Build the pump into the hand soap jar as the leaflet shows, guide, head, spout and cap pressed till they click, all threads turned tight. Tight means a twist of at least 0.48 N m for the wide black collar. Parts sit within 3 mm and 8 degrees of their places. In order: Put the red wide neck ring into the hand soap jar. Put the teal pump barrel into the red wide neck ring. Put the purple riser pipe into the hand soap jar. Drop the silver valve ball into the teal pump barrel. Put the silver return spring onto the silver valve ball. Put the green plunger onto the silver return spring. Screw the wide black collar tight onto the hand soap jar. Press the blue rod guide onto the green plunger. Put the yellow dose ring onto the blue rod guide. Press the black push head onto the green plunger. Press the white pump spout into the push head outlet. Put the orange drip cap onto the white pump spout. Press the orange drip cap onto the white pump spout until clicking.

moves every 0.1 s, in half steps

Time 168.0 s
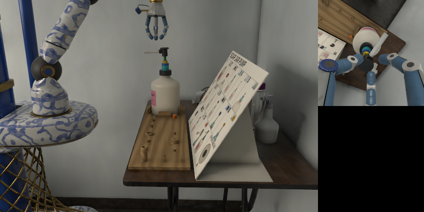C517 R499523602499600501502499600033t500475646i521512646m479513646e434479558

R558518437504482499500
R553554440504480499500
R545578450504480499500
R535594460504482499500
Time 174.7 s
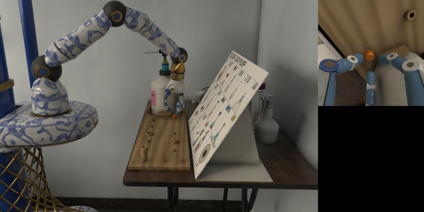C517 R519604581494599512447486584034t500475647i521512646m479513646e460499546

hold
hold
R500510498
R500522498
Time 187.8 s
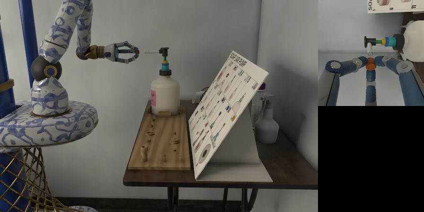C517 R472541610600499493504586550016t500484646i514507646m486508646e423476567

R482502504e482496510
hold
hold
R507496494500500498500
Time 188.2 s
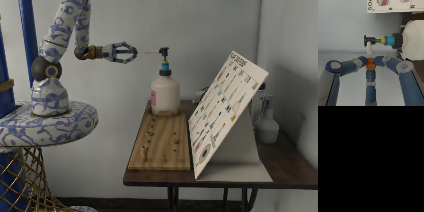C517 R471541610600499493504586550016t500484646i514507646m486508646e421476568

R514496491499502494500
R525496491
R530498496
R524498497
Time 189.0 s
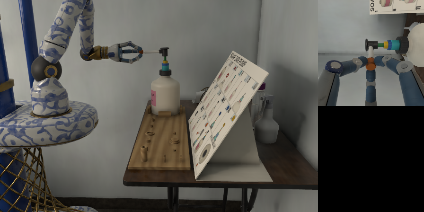C517 R478541608600497492507587550016t500484646i514507646m486508646e423476567

hold
hold
R504498499
R508498498
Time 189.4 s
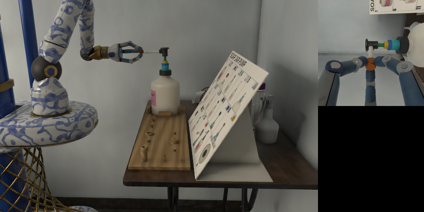C517 R479541608600497492507587550016t500484646i513508646m486507646e423476567

R510500498
R510500500
R510500500
R508500498m506497498
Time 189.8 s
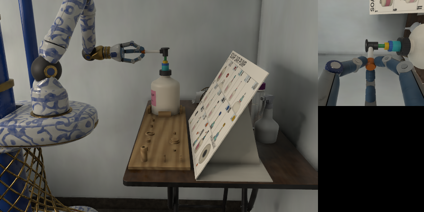C517 R481541608600497492507587549016t500484646i513508646m486507646e423476567

R508498498
R508498500
hold
hold
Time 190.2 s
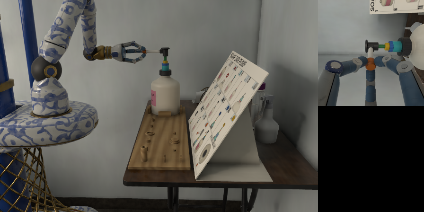C517 R482540608600497492507587550016t500484646i513508646m486507647e424476566

hold
Rt500502499i498498499m503498499
Rt500499500i499500500m501500500
Ri501501500m499500500
Rt500499500i501501500m499501500
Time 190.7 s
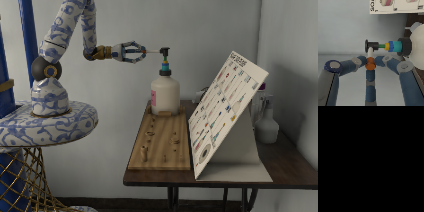C517 R482540608600497492507587550018t500483646i514508646m485508647e424476566

Rt500498500i502501500m498501500
Rt500497500i503501500m497502500
Rt500496500i505503500m495503500
Rt500496500
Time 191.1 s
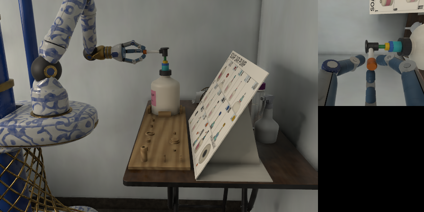C517 R482540608600497492507587550024t500480646i517510646m482510647e424476566

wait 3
Ri501500500
hold
hold
Rt500495502i504502502m496503501
Rt500473505i523513505m477514504
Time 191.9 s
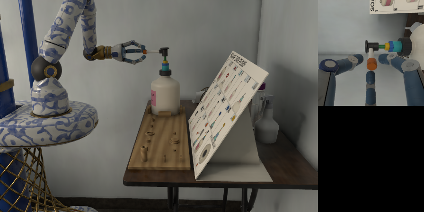C517 R482540608600497492507587550033t500476647i521512647m479512647e424476566

Rt500444499i550529499m450529498
Rt500432486i561535486m438536485
Rt500445478i552531477m448530477
Rt500469481
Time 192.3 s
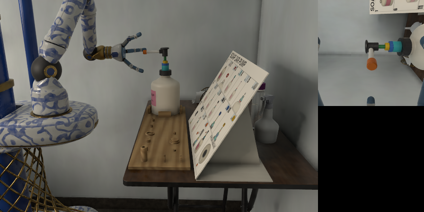C517 R482540608600497492507587550142t500400634i587551636m412551635e424476566

Rt500487489
Rt500492494
Rt500493493
Ri501500499
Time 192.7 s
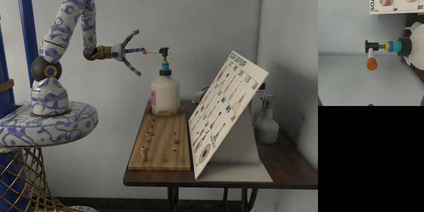C517 R482540608600497492507587550142t500391627i595555629m405554629e424476566

hold
R500498500501500506500t500506505i495496504m505497504
R500496500501500516500t500511509i490494507
R498492498502500528500i495497503m505497503
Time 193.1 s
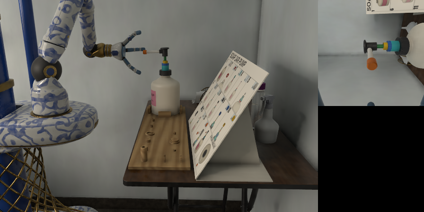C517 R482540608600505492500587550142t500399634i588551634m410552633e422475564

R498488498504500538500t500505504i495498503m504498503
R498484500505500546500i497499502m504498503
R503480504504500548500t500501501m502499502
R507480507504498548500t500505503i494496504m505497504
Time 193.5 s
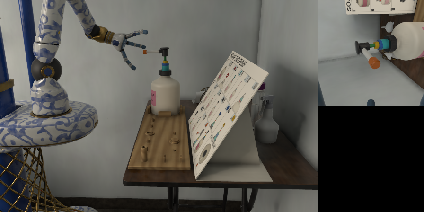C517 R482538608594533492476582552142t500402636i585550636m413550635e407467551

R512482508506498548500t500501500i500499500m502499501
R519482510506498548500t500502501i497498502m503498501
R525482511504498548500t500498499i502501499m500500499
R531484512504500548500
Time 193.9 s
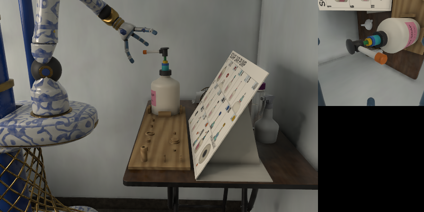C517 R486535610573568494445564554142t500403637i583548637m416548637e402466547

R533486512504500548500t500498499
R535490513506498548500
R535492513506498548500
R533494514503498546500
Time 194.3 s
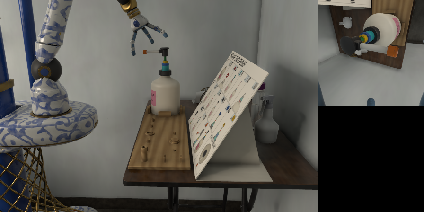C517 R493533613544590497426538556142t500402636i584549637m416549636e416469548

R533496512503498546500
R531498510503500546500
R526502509503500546500
R520506508502500540500
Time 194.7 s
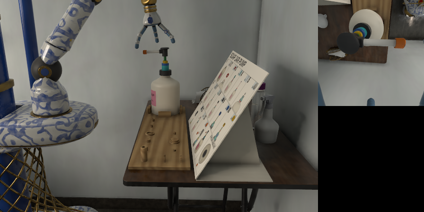C517 R498533615511599500417509556142t500402636i584549637m416549636e437479553

R515510505501500526500
R509518502501500514500
R502528500
R500528498
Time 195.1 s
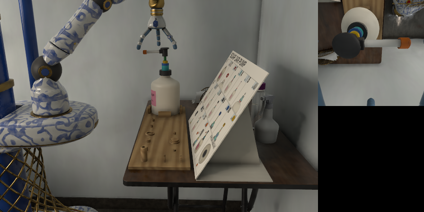C517 R499538616501600500417501556142t500402636i584549637m416549636e444486556

R498520498
R498512500
hold
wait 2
Rt500506504i495497504m503498503
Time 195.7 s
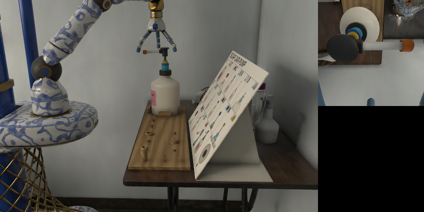C517 R499540616501600500417501556142t500402636i584549637m416549636e444485555

Rt500512508i491495508m508496507
Rt500512508i490494508m509495508
Rt500510506i489494506m510494507
Rt500509503i487493504m512493505
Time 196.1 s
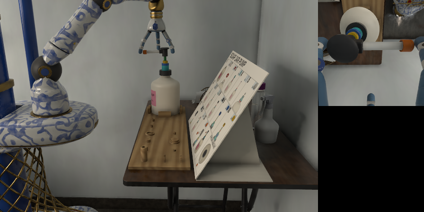C517 R499540616501600500417501556142t500415645i574543645m424544644e444485555

Rt500507502i490494502m512493503
Rt500505500
Rt500492497i501499501m505497501
Rt500491497m504498500
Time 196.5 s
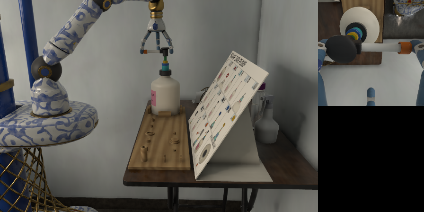C517 R499540616501600500417501556140t500419645i568540646m436537647e444485555

Rm504498500
Rt500499500i498499501m501500500
Rt500512504i493496502m503498501
Rt500516505i488493503m507496502
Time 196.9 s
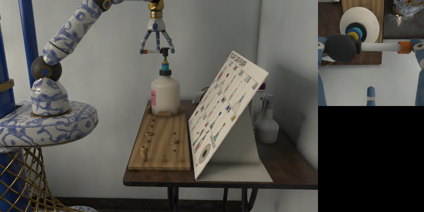C517 R499540616501600500417501556140t500416645i568540647m439535647e444485555

Rt500515505i486491504m511494502
Rt500510503i487490504
Rt500509502i487487503m506496500
Rt500509502i490487503m503498500
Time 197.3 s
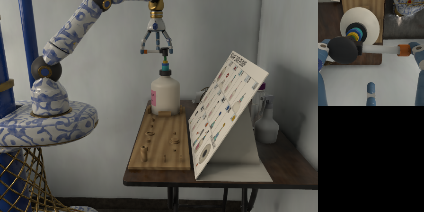C517 R499540616502600500417501556125t500422647i563541647m450529649e444485555

hold
hold
Ri491486503
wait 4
Ri490485503
hold
hold
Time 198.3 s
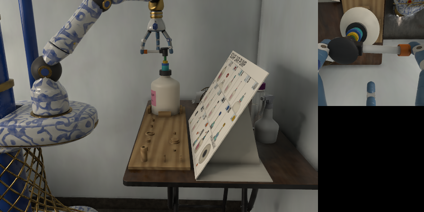C517 R499540616502600500417501556125t500422646i564541647m451528649e444485555

hold
hold
hold
hold
hold
hold
Ri490485503
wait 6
Ri489485503
hold
hold
Ri489484503
hold
hold
hold
Ri489484504
hold
hold
hold
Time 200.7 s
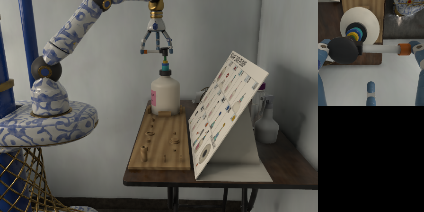C517 R499540616502600500417501556125t500422646i565540647m451528649e444485555

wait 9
Ri488485503
Rt500509502
hold
hold
Ri488485504
R502500498500500502500
R501498496501500506500
R499498496500500508500
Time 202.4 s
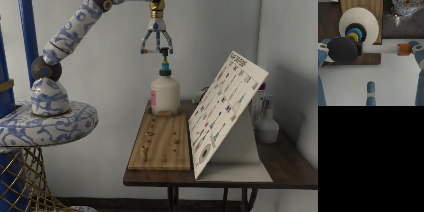C517 R499540615499600500417499556125t500422646i565540647m451528649e445486555

R500498498500500508500
R500500500501500506500
R500500498
hold
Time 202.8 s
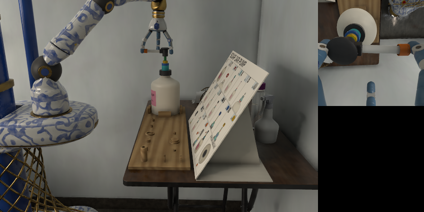C517 R499540615496600501417496556125t500421646i564540647m451528649e447487556

hold
R500500500t500507502i491491503
Rt500502501i497496501
Rt500499500i501500500
Rt500499500i502500500m499501500
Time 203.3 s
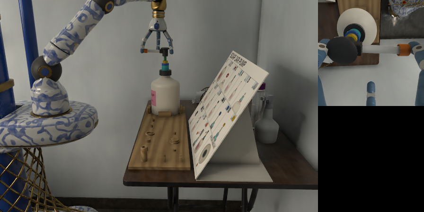C517 R499540615496600501417496556127t500419645i565541647m451528649e447487556

Rt500499500i502500500m498501500
Rt500499500i502500500m497502500
Rt500496500i505502499m492505500
Rt500493499i511504495m480511498
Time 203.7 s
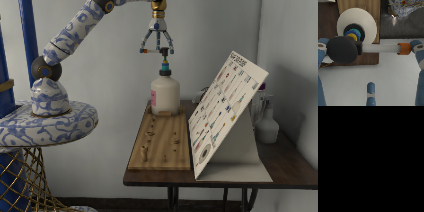C517 R499540615496600501417496556134t500417645i569542646m447531649e447487556

Rt500490495i514506491m476514493
Rt500495496i510504493m482510493
Rt500498498i504501497m490506495
Rt500501500i500499501
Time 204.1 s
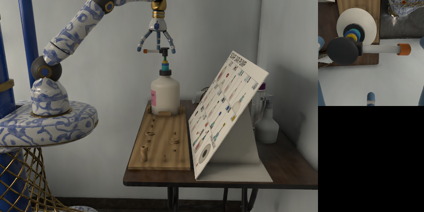C517 R499540615495600501417496556142t500409641i581547639m424544643e447487556

Ri498498503
hold
Ri498499501m499500499
R500498500
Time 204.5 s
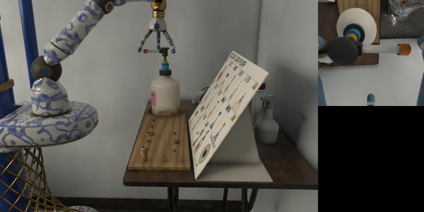C517 R499540615495600501417496556142t500409641i578545642m422545642e447487556

hold
hold
R500496500500502500500
R500486500499506496500
R498472498498508490500
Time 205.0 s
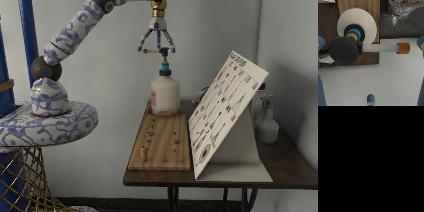C517 R499539615496600501418497558142t500409641i578545641m422545641e446487556

R497450496
R499432494
R499422484
R496422470
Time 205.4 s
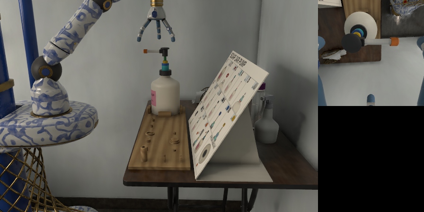C517 R499527614500600500419500559142t500409641i578545641m421545641e444486558

R496436460
R495456458
R495476466
R497488476
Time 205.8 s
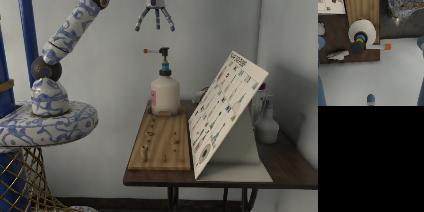C517 R498515605500600500419500559142t500409641i578545641m421545641e442483555

hold
R499500496
hold
hold
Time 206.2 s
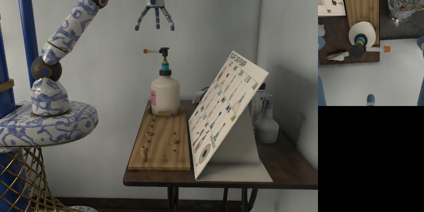C517 R497514604500600500419500559142t500409641i578545641m421545641e441482554

hold
hold
hold
hold
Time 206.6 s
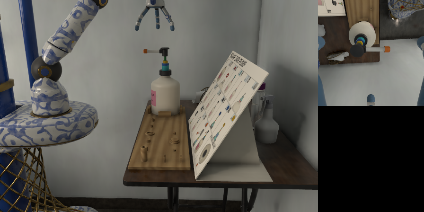C517 R497514604500600500419500559142t500409641i578545641m421545641e441483554

hold
hold
hold
hold
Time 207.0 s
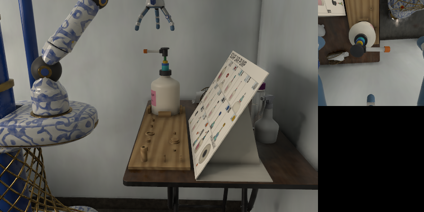C517 R497514604500600500419500559142t500409641i578545641m421545641e441483554

done
